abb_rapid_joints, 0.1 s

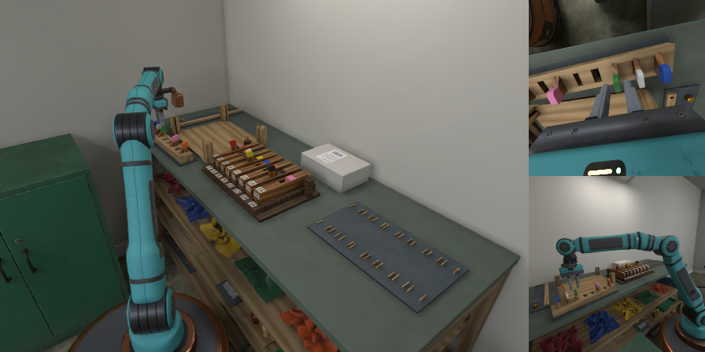R joints -67 24 67 0 89 60, 386 767 975, 0 0 -100, -11 99 0, 25. Base. Camera -12 -847 1610, 45 73 -51, 85 -53 -1
MoveAbsJ [-67.0,23.7,67.2,0.1,88.9,60.5], vmax, fine, tool0;
g_MoveTo 25.0;
Set_base [0.0,0.0,0.0];

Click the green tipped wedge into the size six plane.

MoveAbsJ [-67.0,23.4,70.3,0.1,86.0,60.5], vmax, fine, tool0;
Set_base [-0.2,0.2,0.0];
